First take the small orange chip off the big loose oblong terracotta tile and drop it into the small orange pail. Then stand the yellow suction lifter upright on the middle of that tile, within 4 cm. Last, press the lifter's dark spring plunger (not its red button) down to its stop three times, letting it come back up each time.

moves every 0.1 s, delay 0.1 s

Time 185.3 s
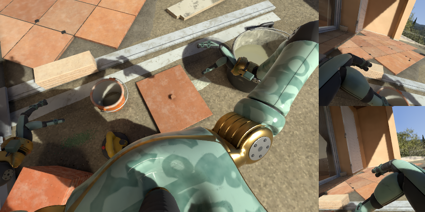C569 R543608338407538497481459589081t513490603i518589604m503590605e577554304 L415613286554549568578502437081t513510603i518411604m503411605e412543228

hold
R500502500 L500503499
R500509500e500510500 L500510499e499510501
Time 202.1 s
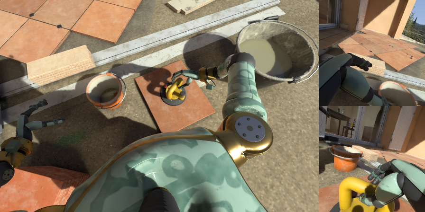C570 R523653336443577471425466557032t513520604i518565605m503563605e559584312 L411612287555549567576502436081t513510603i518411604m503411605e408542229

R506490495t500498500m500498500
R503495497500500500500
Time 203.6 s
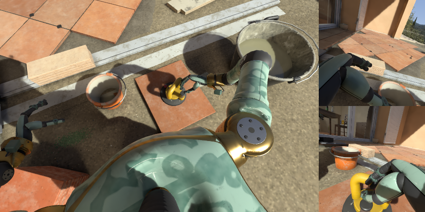C570 R531653328440573468432474568013t513526604i517551606m503552605e566580310 L411612287555549567576502436081t513510603i518411604m503411605e408542229

R504522496497502500500t500504498i500495498
R501522498t500502500i500499500
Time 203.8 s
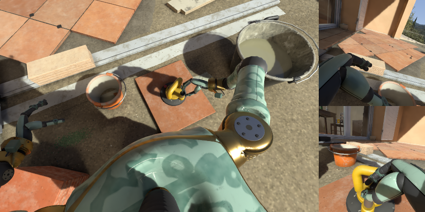C569 R532658326438571467434476572010t513527604i517550606m503550605e565584308 L410612288556549567576502435081t513510603i518411604m503411605e407541230

R500521499t500504499i500497499m500499500
R500519499t501509498i500495498m500497499
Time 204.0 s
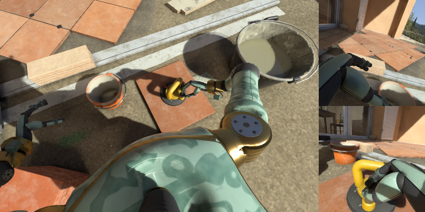C569 R533662327438571467434476571007t513529604i517548605m503550605e564590308 L411612287555549567576502436081t513510603i518411604m503411605e408542230

R500515499t501512496i500492497m500495499
R500512498t501508497i500495498m500496499
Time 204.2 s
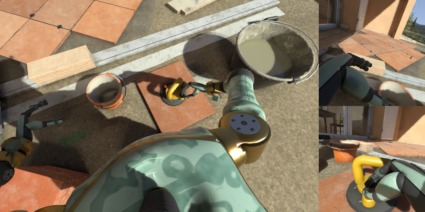C569 R533665327438571467434475571001t514534603i518545604m504550604e563595307 L411612287556549567576502436081t513510603i518411604m503411605e408542230

Rt499494502i500505502m499500502
Rm499501503
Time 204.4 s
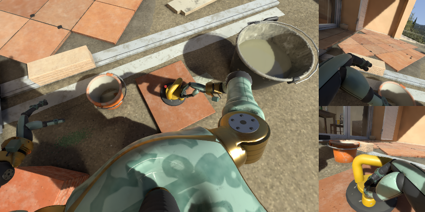C569 R533665328437571467434475571000t513536602i518544604m504549603e563597306 L411612288556549567576502436081t513510603i518411604m503411605e408542231

hold
hold
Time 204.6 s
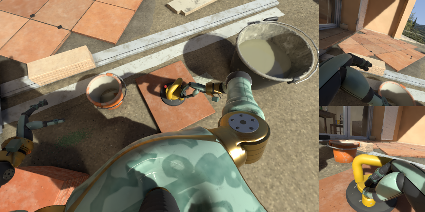C569 R533665328437571467434474571005t513531604i518548605m504549603e563597306 L411612288556549567576502436081t513510603i518411604m503411605e408542231

R501498498m499501503
R500487498m499501504
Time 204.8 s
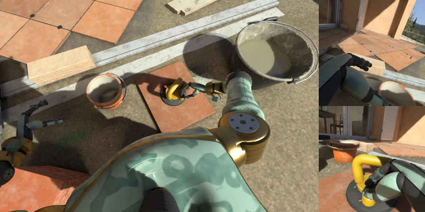C569 R533665328438571467434475571007t513530604i518549605m504550604e563597306 L411612288556549567576502436081t513510603i518411604m503411605e408542231

R499480499t500499500m498500503
R499479499
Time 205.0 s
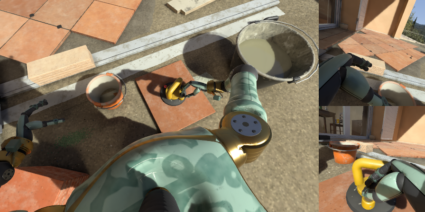C569 R533662327438571467434476571007t513530604i518549605m504550605e564591308 L411612288556549567576502436081t513510603i518411604m503411605e408542230

R499486499
R499495499m500501500
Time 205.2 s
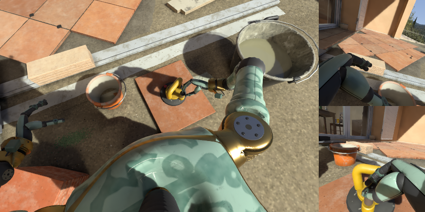C570 R533657327439572467434476571008t513529604i518549605m503550607e565585309 L411612287555549567576502436081t513510603i518411604m503411605e408542230

R500507499m501500498
R500517500m501499498
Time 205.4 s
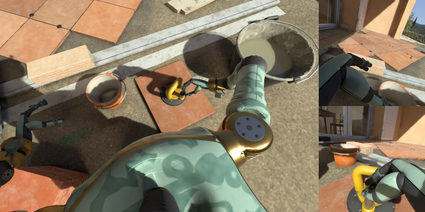C569 R532657326438571467434476572008t513529604i518549605m503550607e565584308 L410612287556549567576502435081t513510603i518411604m503411605e407541230

R500521500
R500520499m500499499
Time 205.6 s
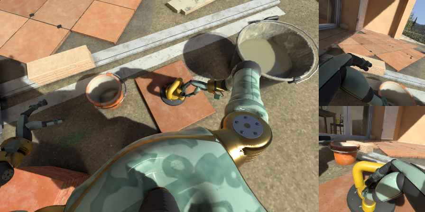C570 R533661327438571466434476571008t513529604i518549605m504550605e564588308 L411612287555549567576502436081t513510603i518411604m503411605e408541230

R500517499
R501514499
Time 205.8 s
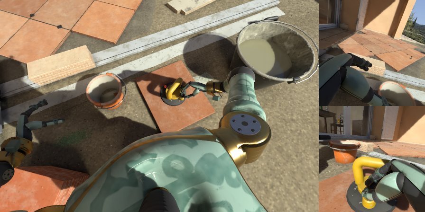C569 R533664327438571467434476571008t513529604i518549605m504550605e563593307 L411612287556549567576502436081t513510603i518411604m503411605e408542230

R501510499
R501506499
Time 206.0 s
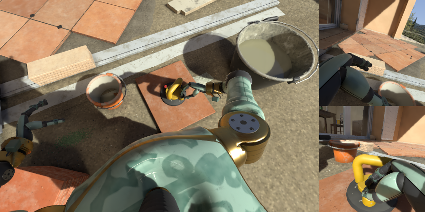C569 R533665328438571467434475571008t513529604i518549605m505550604e562596306 L411612288556549567576502436081t513510603i518411604m503411605e408542230

R501497499m498499502
R501487499e509476507
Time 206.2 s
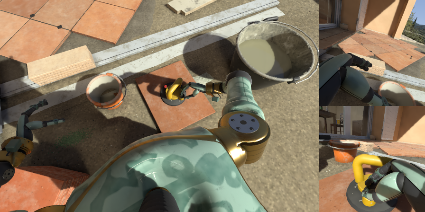C569 R533665328438571467434475571008t513529604i518549605m505550604e562596306 L411612288556549567576502436081t513510603i518411604m503411605e408542231

R500480499
R500479499
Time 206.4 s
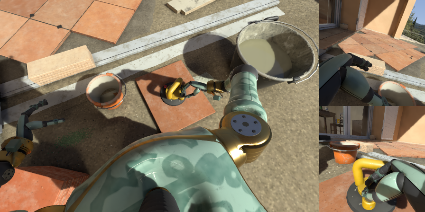C569 R533661327438571467434476571008t513529604i518549605m503550605e564591308 L411612288556549567576502436081t513510603i518411604m503411605e408542230

R500486499
R500495500
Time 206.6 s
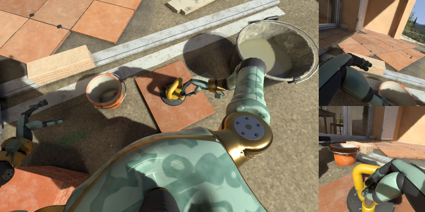C570 R533658327439571467434476571008t513529604i518549605m503550606e566585308 L411612287556549567576502436081t513510603i518411604m503411605e408542230

R500508500
R500517500m501500499
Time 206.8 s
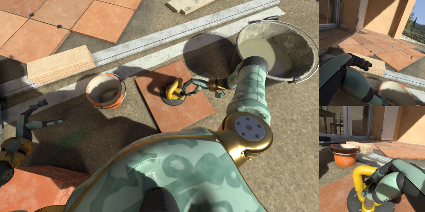C569 R532656326438571467434477572008t513529604i518549605m503549606e566583308 L410612288556549567576502435081t513510603i518411604m503411605e407541230

R500521499
R500521499
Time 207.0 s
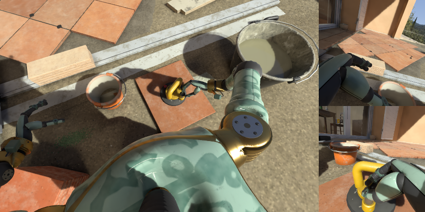C570 R533661327438571466434476571008t513529604i518549605m503549605e565588308 L411612287555549567576502436081t513510603i518411604m503411605e408542230

R500517499
R500513499
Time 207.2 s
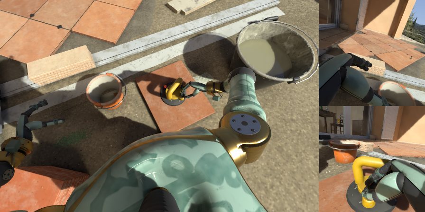C569 R533664327438571467434476571008t513529604i518549605m504549604e563593307 L411612287556549567576502436081t513510603i518411604m503411605e408542230

R500510499m499501502
hold
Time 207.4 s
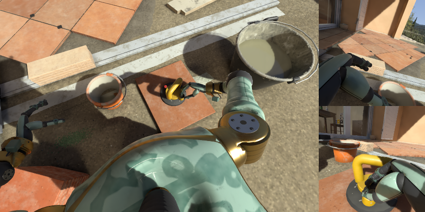C569 R533665328438571467434475571008t513529604i518549605m505549603e563596306 L411612288556549567576502436081t513510603i518411604m503411605e408542230

hold
R501502498t500495500i500506500m499507503
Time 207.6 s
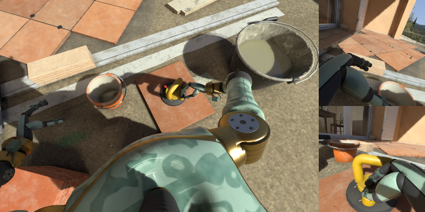C569 R533665328438571467434475571008t513529604i518549605m505549603e563597306 L411612288556549567576502436081t513510603i518411604m503411605e408542231

R501496498t500487500i500514500m498516503
R500485499t500482500i500518500m497523502
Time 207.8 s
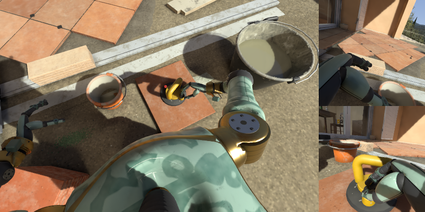C569 R533664328438571467434475571012t512527604i518552605m504551604e563596306 L411612288556549567576502436081t513510603i518411604m503411605e408542231

R502475499t500486500m497524502
R510469497m497521501e518464502
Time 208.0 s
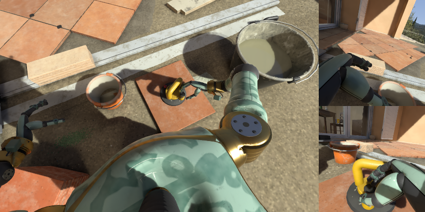C569 R533660327438571467434476571035t512516605i518564606m503563605e564591308 L411612288556549567576502436081t513510603i518411604m503411605e408542230

R519467495m499510500
R527468495m501497500
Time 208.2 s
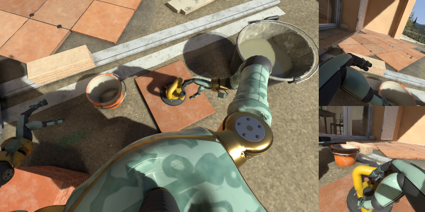C569 R535655326439572467434477572046t512512604i518567606m502574606e567582307 L410612288556549567576502435081t513510603i518411604m503411605e407541230

R532470496m502492500
R535472497m502492500
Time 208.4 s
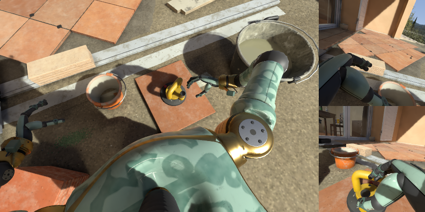C569 R542647325439572467434476572048t512511604i518568606m502575606e572576306 L410612288556549567576502435081t513510603i518411604m503411605e407541230

R534475497
R526481498
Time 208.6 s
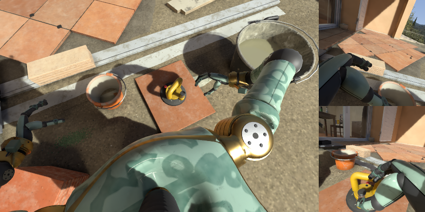C569 R548642324438572467434476572046t512510604i518568606m503570606e576572303 L410612288556549567576502435081t513510603i518411604m503411605e406541230

R517487499
R509493499
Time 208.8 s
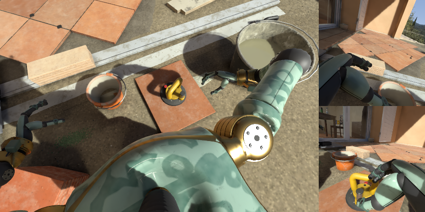C569 R555637324438572467434476572046t512510604i518568606m504569606e578570302 L410612288556549567576502435081t513510603i518411604m503411605e406541230

hold
hold
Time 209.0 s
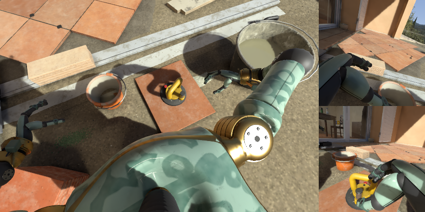C569 R556636324438571467434477572045t512510604i518568606m504569606e578569301 L410612288556549567576502435081t513510603i518411604m503411605e406542230

hold
hold
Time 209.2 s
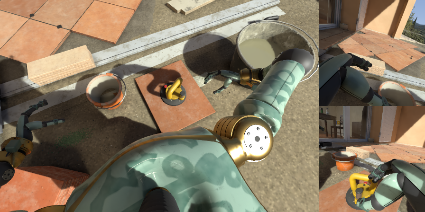C569 R556636324438571467434477572045t512510604i518568606m504569606e578569301 L410612288556549567576502435081t513510603i518411604m503411605e406542230

hold
hold
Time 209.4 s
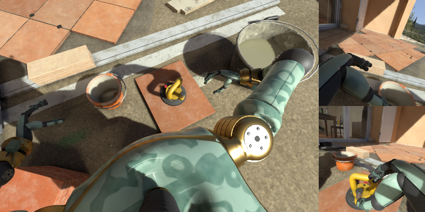C569 R556636324438571467434477572045t512510604i518568606m504569606e578569301 L410612288556549567576502435081t513510603i518411604m503411605e406542230

hold
hold
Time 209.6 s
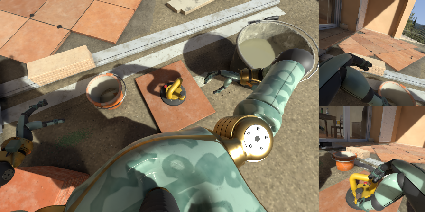C569 R556636324438571467434476572045t512510604i518568606m504569606e578569301 L410612288556549567576502435081t513510603i518411604m503411605e406542230

hold
hold
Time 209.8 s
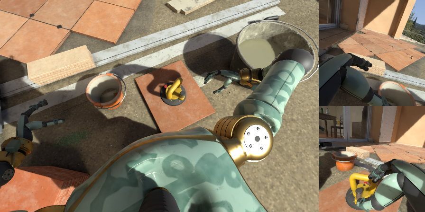C569 R556636324438571467434476572045t512510604i518568606m504569606e578569301 L410612288556549567576502435081t513510603i518411604m503411605e406542230

done
